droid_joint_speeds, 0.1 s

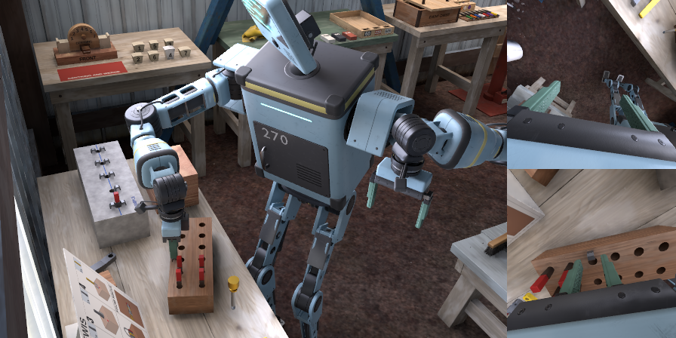R joints 96 25 -89 88 -101 86 -68, 510 -108 114, 0 0 -100, -76 -65 0, 34. L joints 33 101 10 128 -65 103 -139, 290 405 361, 0 0 -100, 0 -100 0, 110. Torso joints 474. Base. Camera 1240 649 1095, -68 -47 -56, -58 81 3

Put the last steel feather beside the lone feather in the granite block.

[-0.14, -0.07, -0.07, -0.14, -0.11, -0.14, -0.05, 0.69, -0.01, 0.01, 0.00, -0.01, 0.00, -0.01, -0.01, 0.00, 0.000, 0.000, 0.000, 0.00]
